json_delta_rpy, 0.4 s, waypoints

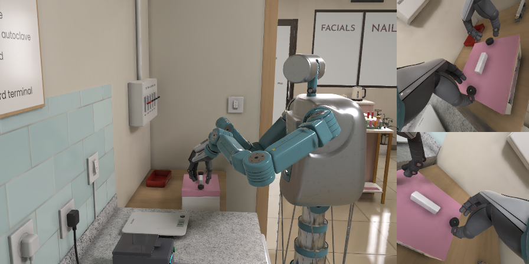R 509 -87 1009, 0 0 -100, 100 0 0, 44, tips 15 18 124, 21 76 125, 4 77 125. L 492 91 1009, 0 0 -100, -87 50 0, 44, tips 15 -17 125, 21 -76 125, 4 -76 125. Base. Camera 369 1535 1508, 9 -98 -20, -100 -10 1

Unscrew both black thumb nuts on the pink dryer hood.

{"right": {"position": {"x": 0.0, "y": 0.1, "z": -0.6}, "rotation": {"roll": -0.1, "pitch": 0.1, "yaw": 0.0}, "thumb": {"thumb_x": 0.1, "thumb_y": -0.3, "thumb_z": 0.0}, "index": {"index_x": 0.0, "index_y": 0.2, "index_z": 0.0}, "middle": {"middle_x": 0.0, "middle_y": 0.2, "middle_z": 0.1}}, "left": {"position": {"x": 0.2, "y": 0.0, "z": -0.4}, "thumb": {"thumb_x": 0.4, "thumb_y": -0.4, "thumb_z": -0.5}, "index": {"index_x": 0.0, "index_y": -0.2, "index_z": 0.0}, "middle": {"middle_x": 0.0, "middle_y": -0.2, "middle_z": 0.1}}, "base": {"forward": -0.1, "left": -0.1, "turn_left": 0.0}}
